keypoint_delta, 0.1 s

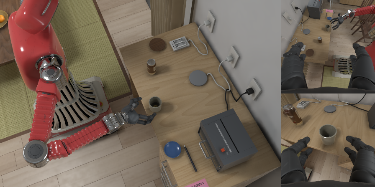R -54 1350 574, 63 57 52, 63 0 -77, 95, tips 18 -56 146, 18 56 147, -18 56 147, -18 -56 147. L -200 1007 1036, 30 67 -68, -90 -5 -44, 126, tips 18 74 147, 18 -74 147, -18 -74 147, -18 74 147. Camera 2160, -5 90 44, 100 6 0

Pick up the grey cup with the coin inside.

R501500500502501497496501504t500502500i500500500m500500500r500500500 L500500500
